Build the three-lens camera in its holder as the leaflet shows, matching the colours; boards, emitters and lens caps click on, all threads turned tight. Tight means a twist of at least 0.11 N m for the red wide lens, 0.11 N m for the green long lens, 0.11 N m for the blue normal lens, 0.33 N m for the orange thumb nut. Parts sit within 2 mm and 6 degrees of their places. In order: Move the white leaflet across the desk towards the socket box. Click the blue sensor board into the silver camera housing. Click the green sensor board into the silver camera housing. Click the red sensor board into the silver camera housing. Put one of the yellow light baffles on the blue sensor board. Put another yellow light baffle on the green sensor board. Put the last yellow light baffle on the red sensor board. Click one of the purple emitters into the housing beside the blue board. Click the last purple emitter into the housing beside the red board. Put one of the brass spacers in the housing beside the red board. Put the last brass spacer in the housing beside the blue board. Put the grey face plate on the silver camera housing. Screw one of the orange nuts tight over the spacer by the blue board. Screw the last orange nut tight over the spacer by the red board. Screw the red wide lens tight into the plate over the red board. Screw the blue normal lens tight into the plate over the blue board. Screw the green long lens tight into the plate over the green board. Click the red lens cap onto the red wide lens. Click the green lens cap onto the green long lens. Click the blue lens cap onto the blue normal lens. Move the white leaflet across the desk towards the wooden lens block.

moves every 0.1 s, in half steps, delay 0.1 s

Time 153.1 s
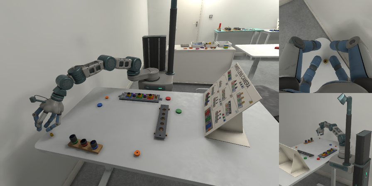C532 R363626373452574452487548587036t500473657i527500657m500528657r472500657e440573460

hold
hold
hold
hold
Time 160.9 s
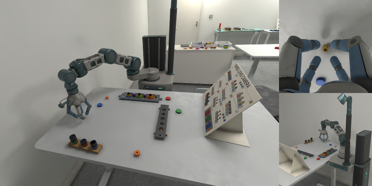C532 R399638409500600500459500591041t500470657i530500658m500530658r470500658e442563466

R500520500
hold
hold
hold
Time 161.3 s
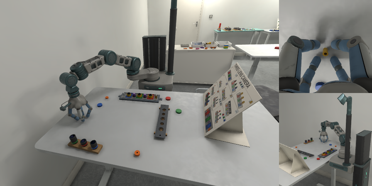C532 R399641409500600500459500591041t500470657i530500658m500530658r470500658e442566466

Rt500505501i494500500m500493500r506500500
Rt500511501i488500500m500487500r512500500
Rt500512500i487500500m500487500r512500500
Rt500513500i487500500m500487500r513500500
Rt500504498i495500498m500495498r505500498
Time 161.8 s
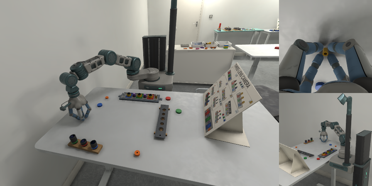C532 R399641409500600500459500591018t500482658i519500658m500519658r481500658e442566466

Rt500507497i490500495m500489495r510500495
Rt500511494i485500491m500484490r515500491
Rt500512494i484500491m500483490r517500491
R500498500m500484491
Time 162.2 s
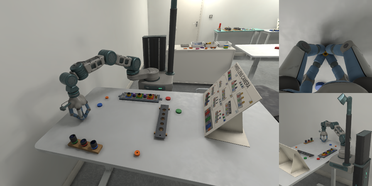C532 R399641409500600500459500591008t500487656i514500656m500513656r487500656e442566466

R502482501i485500492r515500492
R505464504
R524460525500498500500
R545464547500496500500
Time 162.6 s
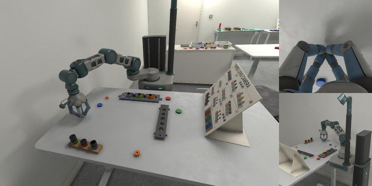C532 R400637409500600500458500591007t500487656i514500656m500513656r487500656e442564466

R564472566500496500500
R575482575501496498500
R578488578501496498500
R578486578501494498500e543450583
